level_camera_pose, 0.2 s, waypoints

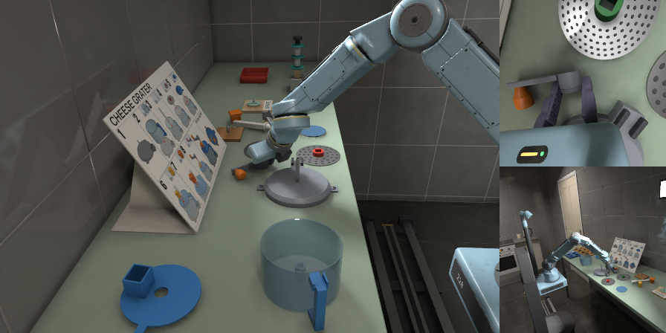R 34 515 949, -25 85 46, 85 -3 53, 30. Base. Camera 536, -2 49 87, 100 4 0
R509629487475585546585497553030 B500500500

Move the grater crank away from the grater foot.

R508625486476586545585496552021
